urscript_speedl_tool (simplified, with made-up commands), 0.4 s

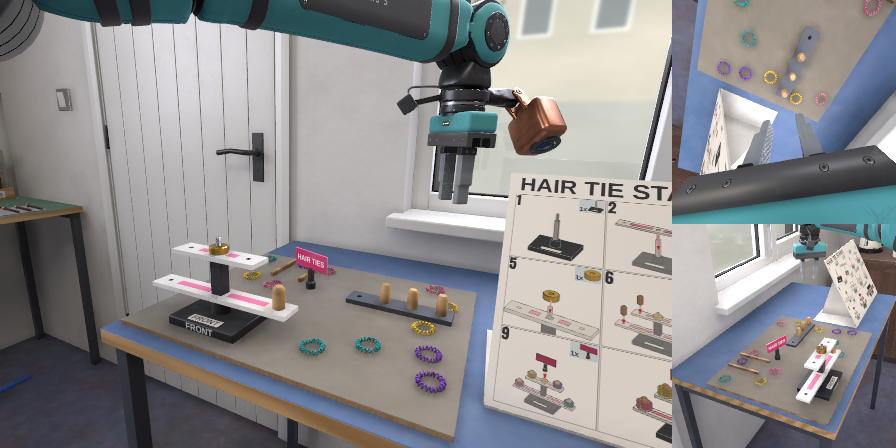R 187 74 544, 0 100 0, -23 0 97, 33. Camera 1059, 1 23 97, 100 -3 0

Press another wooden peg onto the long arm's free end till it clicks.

speedl(in_tool([0.000, 0.002, 0.178, 0.00, 0.00, 0.00]), a=5)
rq_move(180)
